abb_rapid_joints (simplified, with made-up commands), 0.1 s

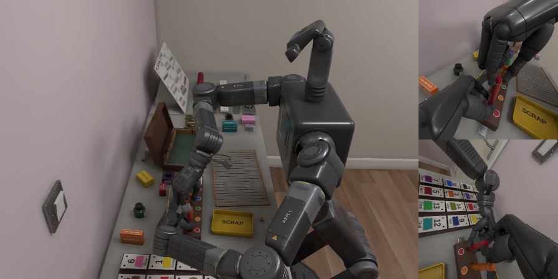R joints 83 7 -90 105 51 -69 57, 384 147 151, 0 1 -100, 69 72 0, 7, tips 16 30 125, 15 60 127, 6 44 76, -9 40 67, -21 39 61. L joints 54 55 -74 91 129 -56 -25, 384 152 71, -56 -48 -67, -65 76 0, 2, tips 15 -35 125, 15 -60 126, 7 -45 63, -10 -43 56, -22 -42 51. Torso joints 313. Base. Camera 310 999 980, 1 -83 -56, -100 -2 2
T_ROB_R: MoveAbsJ [82.8,7.2,-90.0,104.9,50.8,-68.6,57.3], v10, fine, tool0;
T_ROB_R: g_MoveTo 6.7;
T_ROB_R: Set_thumb [15.6,30.4,124.5];
T_ROB_R: Set_index [15.3,60.3,126.6];
T_ROB_R: Set_middle [6.5,44.1,76.1];
T_ROB_R: Set_ring [-9.1,39.7,67.2];
T_ROB_R: Set_little [-21.0,39.2,61.1];
T_ROB_L: MoveAbsJ [54.4,55.3,-73.9,90.6,129.1,-56.0,-24.5], v10, fine, tool0;
T_ROB_L: g_MoveTo 2.5;
T_ROB_L: Set_thumb [15.4,-35.3,124.7];
T_ROB_L: Set_index [15.4,-60.4,125.8];
T_ROB_L: Set_middle [6.5,-45.2,62.6];
T_ROB_L: Set_ring [-9.7,-43.0,56.0];
T_ROB_L: Set_little [-21.8,-41.5,50.6];
Set_torso [313.1];
Set_base [0.0,0.0,0.0];

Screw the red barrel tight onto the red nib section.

T_ROB_R: g_MoveTo 8.1;
T_ROB_R: Set_thumb [8.1,30.5,124.5];
T_ROB_R: Set_index [21.8,60.2,126.6];
T_ROB_R: Set_middle [6.5,44.0,75.7];
T_ROB_R: Set_ring [-9.1,39.7,66.6];
T_ROB_R: Set_little [-20.8,39.2,60.8];
T_ROB_L: g_MoveTo 0.0;
T_ROB_L: Set_thumb [16.9,-48.3,120.7];
T_ROB_L: Set_index [17.4,-47.8,121.8];
T_ROB_L: Set_middle [6.5,-45.2,62.4];
T_ROB_L: Set_ring [-9.9,-42.4,55.7];
T_ROB_L: Set_little [-21.4,-41.5,50.6];
